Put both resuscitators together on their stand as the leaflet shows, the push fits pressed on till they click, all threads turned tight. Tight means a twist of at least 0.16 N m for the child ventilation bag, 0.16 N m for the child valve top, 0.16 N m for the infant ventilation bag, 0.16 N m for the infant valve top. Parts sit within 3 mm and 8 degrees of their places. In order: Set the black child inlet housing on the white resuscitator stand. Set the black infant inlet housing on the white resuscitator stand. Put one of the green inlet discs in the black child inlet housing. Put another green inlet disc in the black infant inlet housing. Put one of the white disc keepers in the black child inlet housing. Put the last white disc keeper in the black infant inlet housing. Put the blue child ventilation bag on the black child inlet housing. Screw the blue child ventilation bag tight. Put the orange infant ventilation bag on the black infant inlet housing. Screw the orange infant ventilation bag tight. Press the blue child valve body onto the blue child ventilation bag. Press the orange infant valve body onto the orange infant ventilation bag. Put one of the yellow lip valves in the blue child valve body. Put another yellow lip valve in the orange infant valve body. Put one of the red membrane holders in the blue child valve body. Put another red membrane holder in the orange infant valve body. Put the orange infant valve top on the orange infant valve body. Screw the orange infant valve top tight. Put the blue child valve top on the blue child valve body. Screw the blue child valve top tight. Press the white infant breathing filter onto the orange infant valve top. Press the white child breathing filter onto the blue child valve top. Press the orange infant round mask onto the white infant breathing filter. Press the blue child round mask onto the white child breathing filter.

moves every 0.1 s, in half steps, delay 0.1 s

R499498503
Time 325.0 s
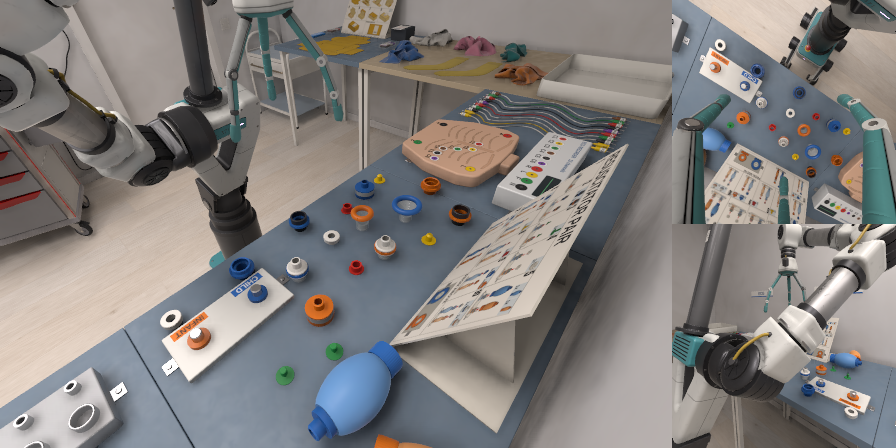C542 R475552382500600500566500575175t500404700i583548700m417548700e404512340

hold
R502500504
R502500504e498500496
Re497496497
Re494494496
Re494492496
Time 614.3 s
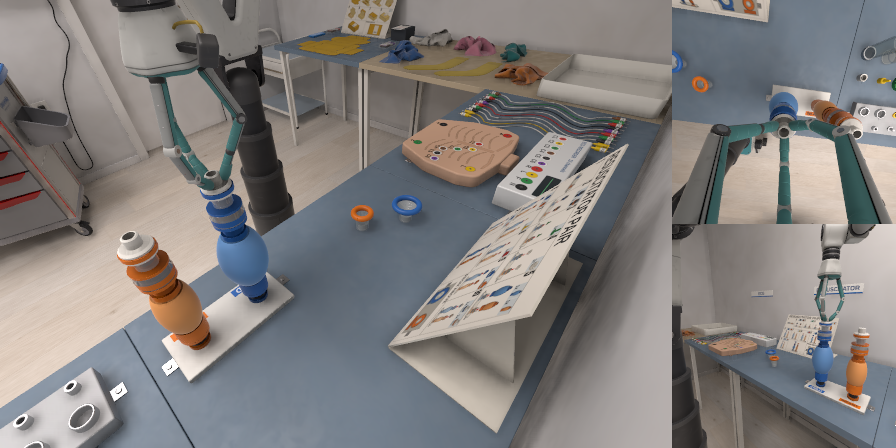C542 R453559347500600500409500459015t500485698i512507699m489507699e365495353

R499514503
R499518503
R498522501
R498528501
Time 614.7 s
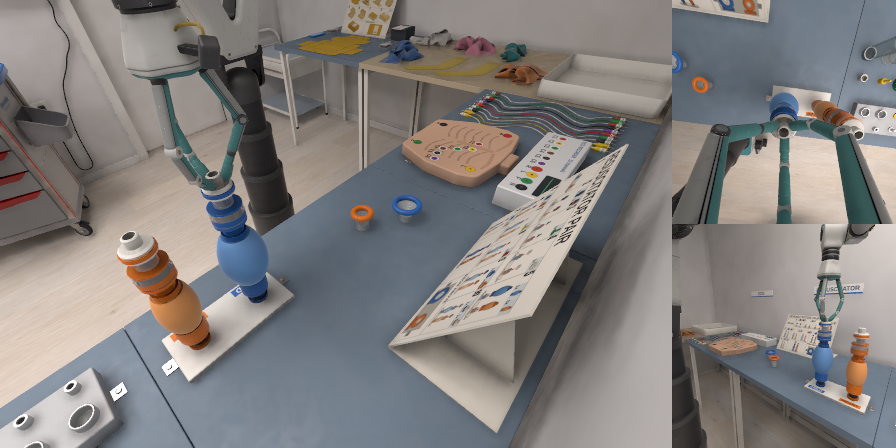C542 R453559347501600500409500459015t500485698i512507698m489507698e365495353

R498532501
R500498500
hold
hold
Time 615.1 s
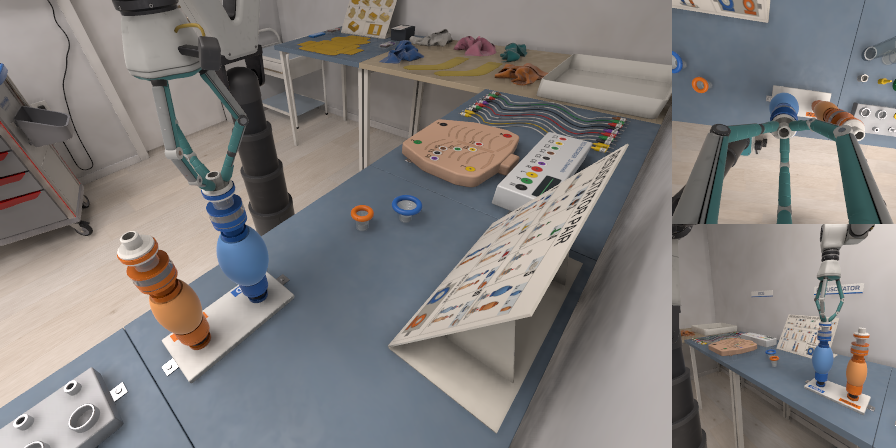C542 R453560347500600500409500459015t500486698i512507698m489507698e365496353

R497498504
hold
hold
R497494504
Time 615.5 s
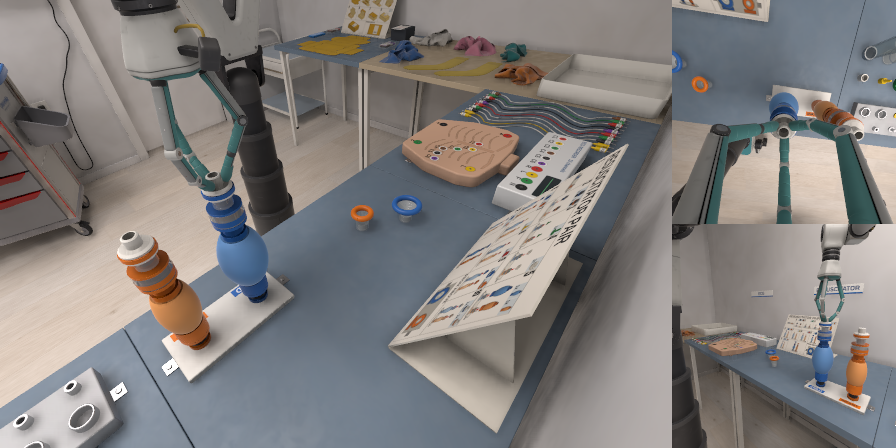C542 R453559347500600500409500459015t500485698i512507698m489507698e365496353

R497490504
hold
hold
hold
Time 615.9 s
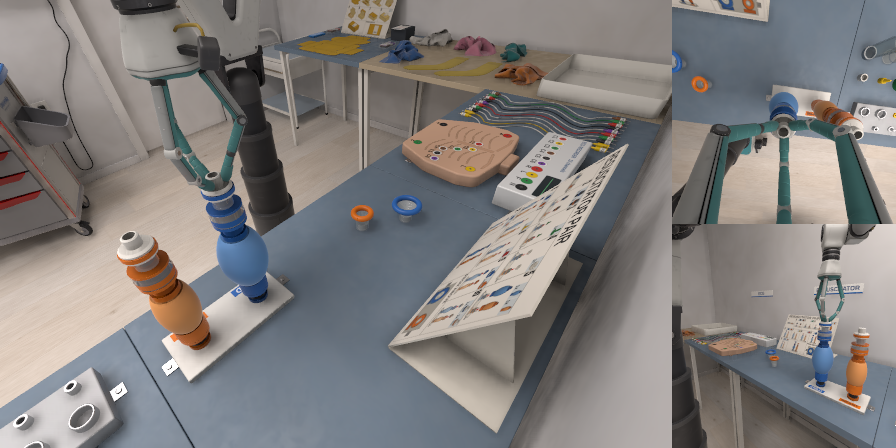C542 R453559347500600500409500459015t500485698i512507698m489507698e365495353

R500496504
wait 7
Rt500511496i486493495m513492495
R499492503500502500500t500503499i496498499m504498499
Rt500499500i501500500m499500500
R499488503t500499500i501501500m499501500
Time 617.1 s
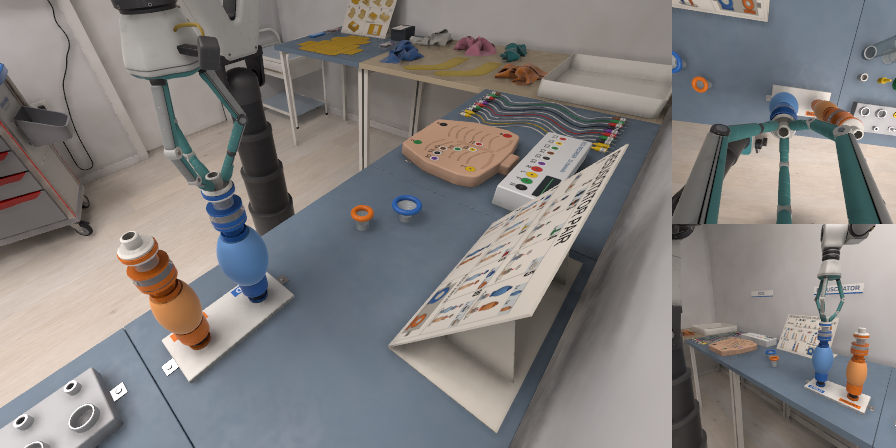C542 R453559347500600500408500460017t500484699i513507699m488507699e365495353

R500472504t500499500i501501500m499501500
R504456507t500501500i499500500m500500499
R513448516t500497500i503501500m497501500
R528454528500498500500t500490500i509505500m490505500
